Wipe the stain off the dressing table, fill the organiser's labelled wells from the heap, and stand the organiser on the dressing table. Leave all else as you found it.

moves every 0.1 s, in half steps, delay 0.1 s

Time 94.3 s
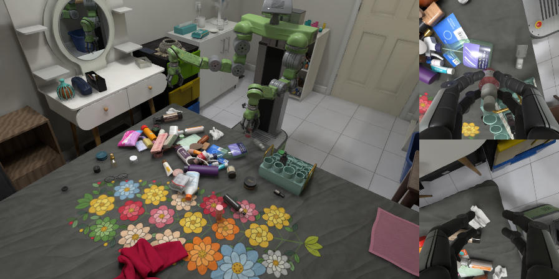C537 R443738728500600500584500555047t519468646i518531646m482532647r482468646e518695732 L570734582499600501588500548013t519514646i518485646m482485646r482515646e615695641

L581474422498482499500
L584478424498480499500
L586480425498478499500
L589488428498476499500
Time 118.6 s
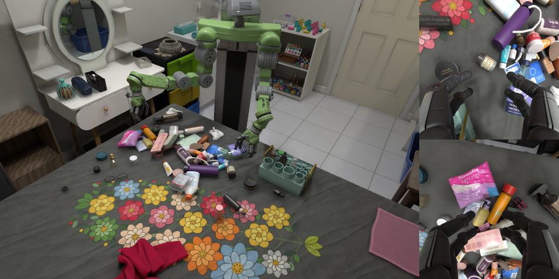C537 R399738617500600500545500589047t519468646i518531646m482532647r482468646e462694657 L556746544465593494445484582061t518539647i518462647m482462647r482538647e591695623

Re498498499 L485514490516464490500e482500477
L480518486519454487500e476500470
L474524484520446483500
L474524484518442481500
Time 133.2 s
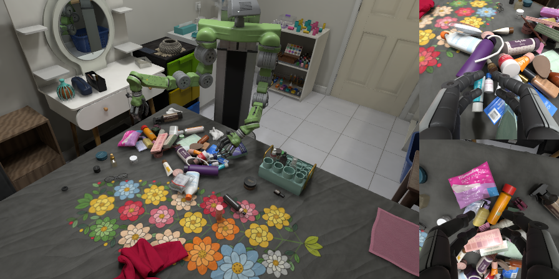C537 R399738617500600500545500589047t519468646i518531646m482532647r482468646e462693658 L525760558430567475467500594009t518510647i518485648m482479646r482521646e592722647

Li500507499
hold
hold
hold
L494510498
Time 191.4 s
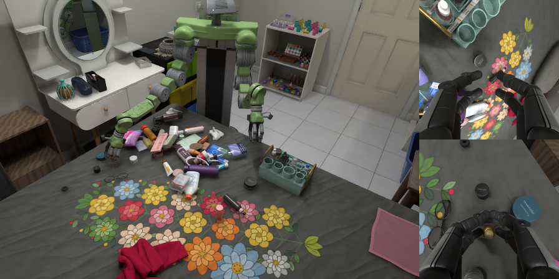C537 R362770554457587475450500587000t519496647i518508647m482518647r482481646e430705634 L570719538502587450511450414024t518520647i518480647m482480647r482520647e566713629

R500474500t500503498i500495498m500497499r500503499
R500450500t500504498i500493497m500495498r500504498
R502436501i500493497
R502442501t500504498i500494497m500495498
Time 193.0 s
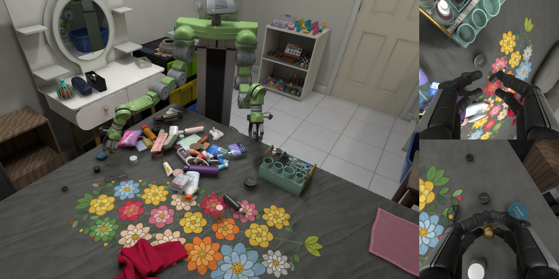C537 R362756554457587475450500587000t519495646i518508647m482517647r482481647e431701635 L570719538502587450511450414024t518520647i518480647m482480647r482520647e566713629

R524478499
R545460496
R566444493502500501500
R583434491503500500500
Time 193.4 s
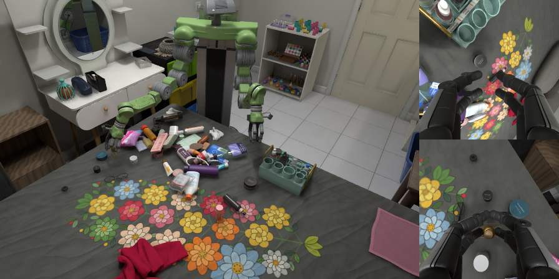C537 R369751553457587475450501587000t519495646i518508646m482517647r482481647e433702635 L570719538502587450511450414024t518520647i518480647m482480647r482520647e566713629

R590432492t500502498
R593434494503500497500e541476498 Le500502497
R596438497e541474498 Le500504497
R601440498504502498500
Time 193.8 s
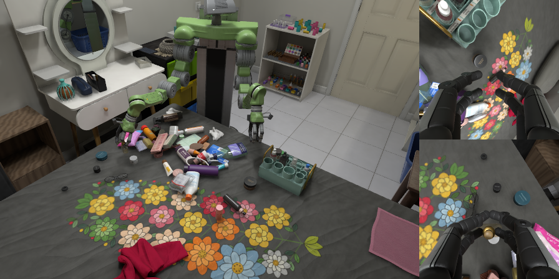C537 R387738551458587476450500587000t519495646i518508646m482517647r482481647e442699636 L570719538502587450511450414024t518520647i518480647m482480647r482520647e566713629

R604446501504502498500t500503499
R604450503
R606454507504502498500
R605460512
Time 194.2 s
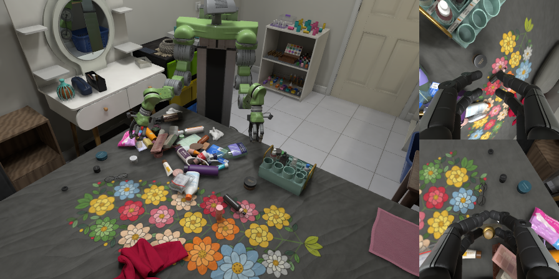C537 R408727551458588478451499587000t519495646i518508646m482517647r482481647e451695636 L570719538502587450511450414024t518520647i518480647m482480647r482520647e566713629

R603466513504502498500
R587476515
R565482513501502498500
R538490511
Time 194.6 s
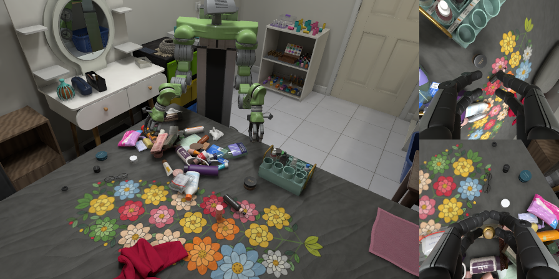C537 R428721553458588479452497587000t519495646i518508646m482517647r482481647e460693638 L570719538502587450511450414024t518520647i518480647m482480647r482520647e566713629

R516494506501502498500
hold
Rt500502499
R500498500
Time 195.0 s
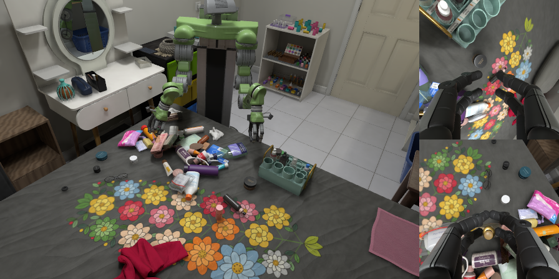C537 R431721554459589481453497588000t519495646i518508646m482517647r482481647e462692638 L570719538502587450511450414024t518520647i518480647m482480647r482520647e566713629

hold
hold
B501504504
B502512512
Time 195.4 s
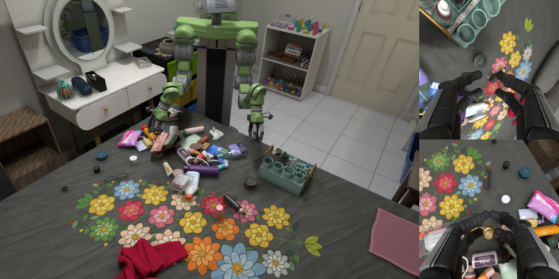C537 R431721553459589481453497588000t519495646i518508646m482517647r482481647e462692638 L570719538502587450511450414024t518520647i518480647m482480647r482520647e566713629

B504524522
B506536533
B508546543
B509554551
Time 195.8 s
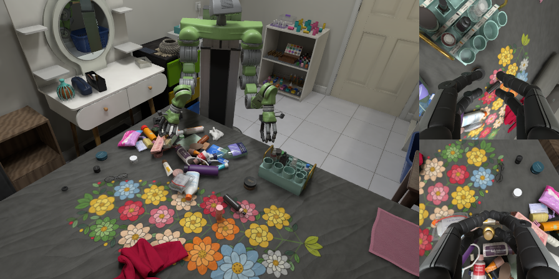C537 R452721544461589477446497584000t519495646i518508646m482517647r482481647e474692632 L592719539506587450517450415024t518520647i518480647m482480647r482520647e578713629

B510561557
B510565561
B510568564
B509568564
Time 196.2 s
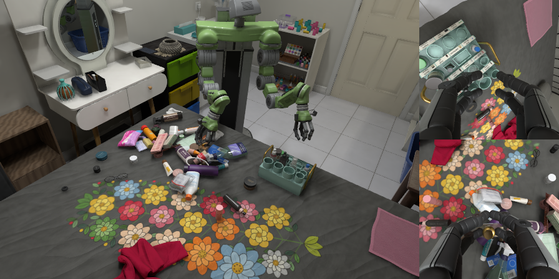C537 R505721529465589471433497574000t519495646i518508646m482517647r482481647e510692620 L644719547514587452531450419024t518520647i518480647m482480647r482520647e613713634

B509566562
B509562559
B509556553
B508547545
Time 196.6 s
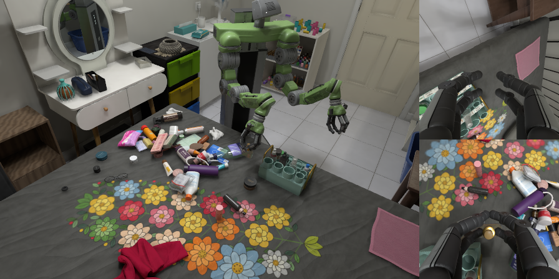C537 R563721524470589465421497561000t519495646i518508646m482517647r482481647e552692614 L697719566522587455545450426024t518520647i518480647m482480647r482520647e651713646

B506538536
B505528527
B503516516
hold
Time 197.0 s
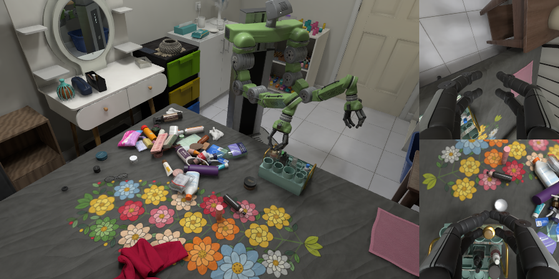C537 R595720525473589463415497553000t519495646i518508646m482517647r482481647e578692614 L723719580526587457552450431024t518520647i518480647m482480647r482520647e673713657

hold
hold
hold
hold
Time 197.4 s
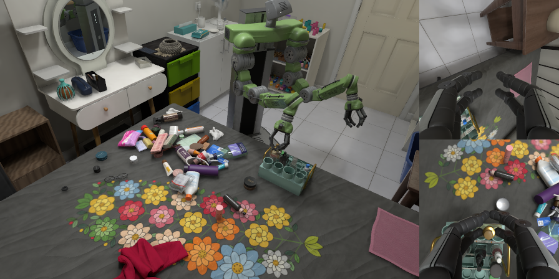C537 R595721525474589463415497553000t519495646i518508646m482517647r482481647e580692614 L723719580527587458552450431024t518520647i518480647m482480647r482520647e675713658

hold
hold
hold
hold
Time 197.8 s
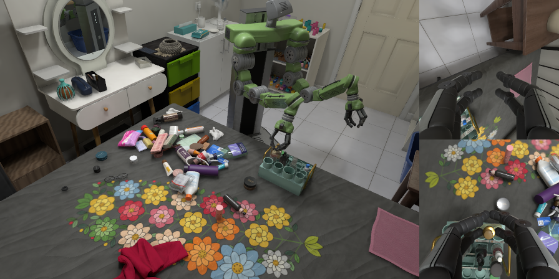C537 R596721525474589463415497553000t519495646i518508646m482517647r482481647e580692614 L724719581527587458552450431024t518520647i518480647m482480647r482520647e675713658

hold
hold
hold
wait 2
R512500517
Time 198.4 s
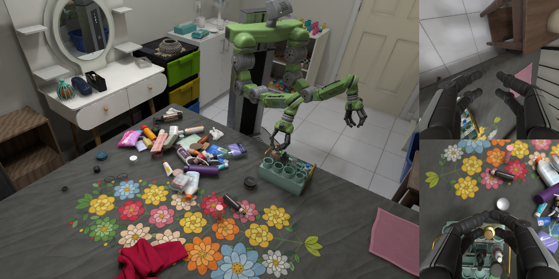C537 R596721525474589463415497553000t519495646i518508646m482517647r482481647e580692614 L724719581527587458552450431024t518520647i518480647m482480647r482520647e675713658

R527500533
R547502552
R563502565500502500500
R573504569500504500500
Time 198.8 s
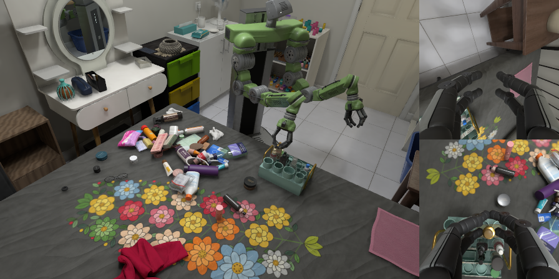C537 R601721531474589462415497553000t519495646i518508646m482517647r482481647e582693617 L724719581527587458552450431024t518520647i518480647m482480647r482520647e675713658

R579506561
R585512548498504499500
R590522536498506499500
R587538520497506500500
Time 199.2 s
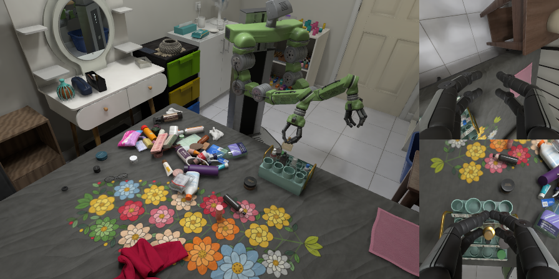C537 R618723543473588462416498555000t519495646i518508646m482517647r482481647e588693623 L724719581527587458552450431024t518520647i518480647m482480647r482520647e675713658

R578558510496506499500
R556574502496506499500
R534584500495504496500
R518586500
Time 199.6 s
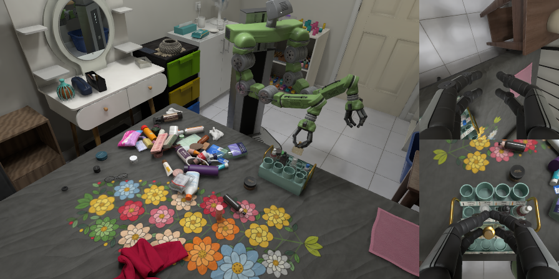C537 R634734545470587461419499559000t519495646i518508646m482517647r482481647e598697622 L724719581527587458552450431024t518520647i518480647m482480647r482520647e675713658

R509582502497500497500
R503566503
R500546503
R499522502
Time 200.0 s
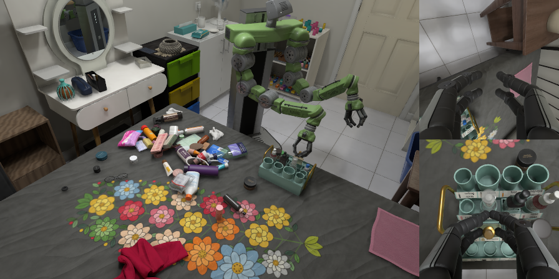C537 R637752546471587460420500560000t519495646i518508646m482517647r482481647e599706622 L724719581527587458552450431024t518520647i518480647m482480647r482520647e675713658

hold
hold
hold
hold
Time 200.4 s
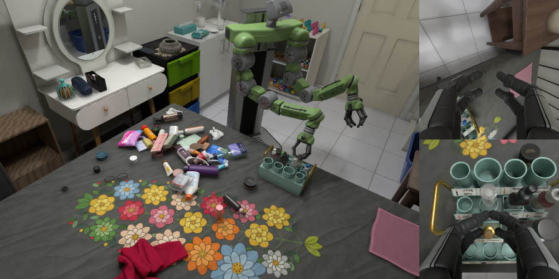C537 R637754545471587460420501559000t519495646i518508646m482517647r482481647e598706623 L724719581527587458552450431024t518520647i518480647m482480647r482520647e675713658

hold
hold
R497498500
hold
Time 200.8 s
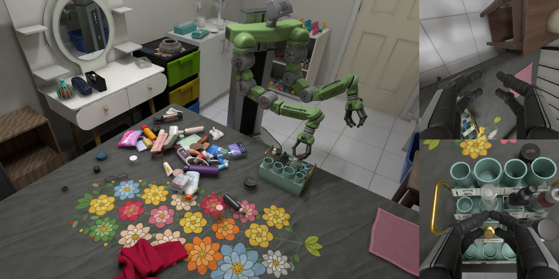C537 R637754545471587460420501559000t519495646i518508646m482517647r482481647e598706623 L724719581527587458552450431024t518520647i518480647m482480647r482520647e675713658

hold
Rt500503499
hold
hold
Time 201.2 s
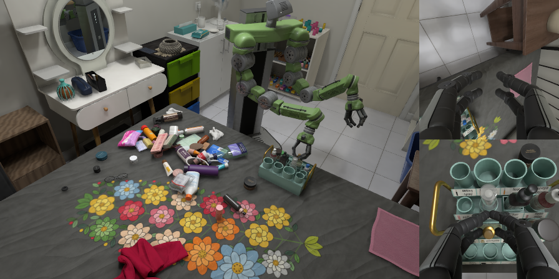C537 R637754545471587460420501559000t519495646i518508646m482517647r482481647e598706623 L724719581527587458552450431024t518520647i518480647m482480647r482520647e675713658

R497500500502500501500
R497506500503498503500
R497512500
R497520500
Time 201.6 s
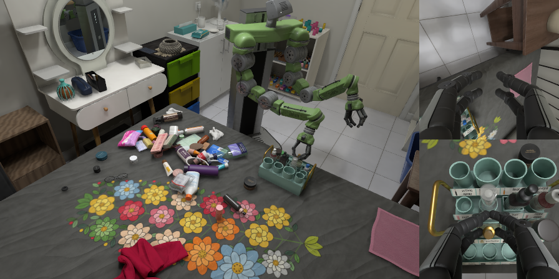C537 R637756545470587461419499559000t519495646i518508646m482517647r482481647e599706622 L724719581527587458552450431024t518520647i518480647m482480647r482520647e675713658

R497526500
R499530502
R499518502t500502499
R499506502i500497499
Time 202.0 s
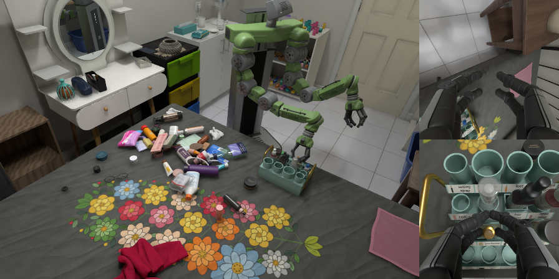C537 R637761545470587461419499559000t519495646i518508646m482517647r482481647e598708622 L724719581527587458552450431024t518520647i518480647m482480647r482520647e675713658

hold
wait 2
Rt500497500i500502500m500498499r500503499
Rt500487501i500511501m500502500r500499500
Rt500482500i500516500m500504500r500497500
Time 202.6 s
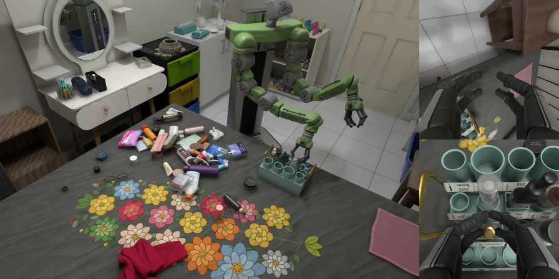C537 R637761545471587461419499559000t519493646i518509646m482518647r482481647e598708622 L724719581527587458552450431024t518520647i518480647m482480647r482520647e675713658

Rt500485500i500514500m500504500r500497500
hold
R499496502t500498500i500503500
R499486502
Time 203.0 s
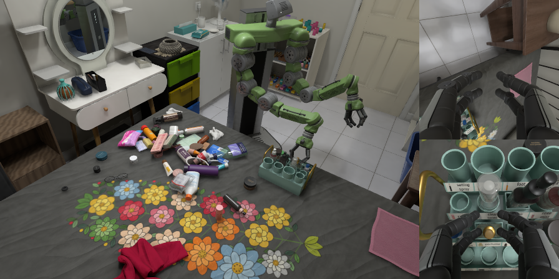C537 R637761545471587461419499559032t519476646i518523647m482522647r482478647e598708622 L724719581527587458552450431024t518520647i518480647m482480647r482520647e675713658

R499472502t500501500
R500448503
R501432506i500499500
R502434504t500501500
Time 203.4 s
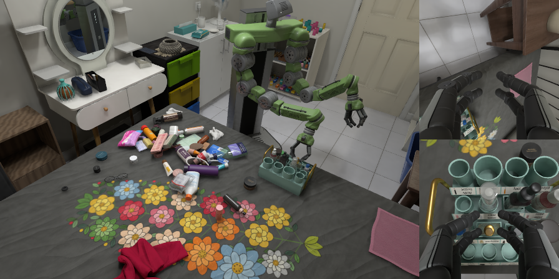C537 R637752546471587461419499559031t519477646i518523647m482522647r482478647e599705622 L724719581527587458552450431024t518520647i518480647m482480647r482520647e675713658

R500450503
R499472502
hold
hold
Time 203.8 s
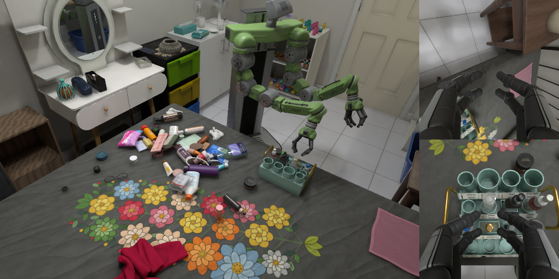C537 R637745546471587461419499559029t519478646i518523647m482522647r482478647e599702622 L724719581527587458552450431024t518520647i518480647m482480647r482520647e675713658

R499498502
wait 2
R491484498t500497500i500503500m500503500r500496500
R482468493503502500500t500491500i500509500m500509500r500491500
R465454486504504498500t500489500i500511500m500511500r500489500
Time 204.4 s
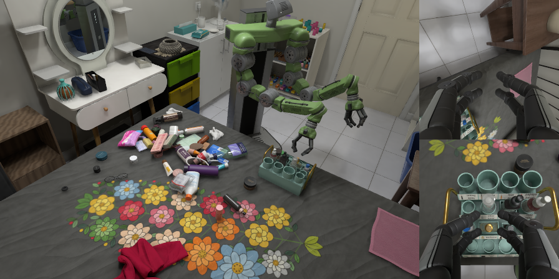C537 R636743546471587461419499559032t519476646i518524647m482524647r482476647e599702622 L724719581527587458552450431024t518520647i518480647m482480647r482520647e675713658

R447448479506504499500i500508500
R429452472507504498500
R416462466508506496500
R407478464510508498500
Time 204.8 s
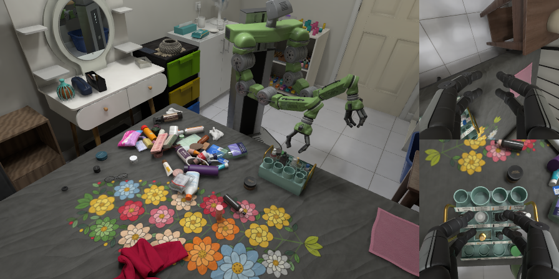C537 R625734541471589466421498561051t519466646i518533647m482533647r482467647e595697619 L724719581527587458552450431024t518520647i518480647m482480647r482520647e675713658

R404490462510508498500
R404502462509508495500
R406510463508508494500
R413516467505508494500
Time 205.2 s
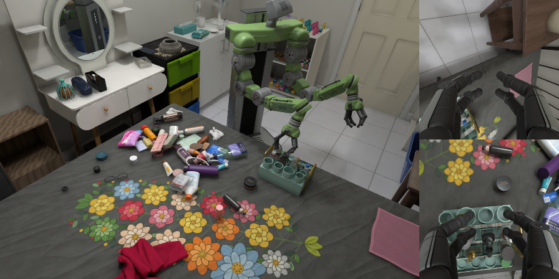C537 R605733533472592474424496565051t519466646i518533647m482534647r482466647e586695614 L724719581527587458552450431024t518520647i518480647m482480647r482520647e675713658

R421520470504506495500
R438518477503506497500
R457512485503504497500
R480506493
